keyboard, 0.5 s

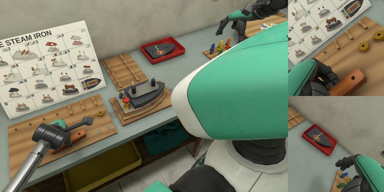R 322 413 652, 0 100 1, -45 -1 89, 96, tips 15 -12 123, 24 106 124, 6 106 125, -10 40 66, -21 40 59. L -289 626 347, -1 100 0, 50 0 -87, 22, tips 16 -28 124, 20 -66 126, 4 -65 125, -13 -63 122, -28 -60 109. Base. Camera 655, -1 75 67, 100 2 0

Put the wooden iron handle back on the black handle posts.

L> d25 r64 w18 x15 thumb -2 0 -1 ring 1 -1 0
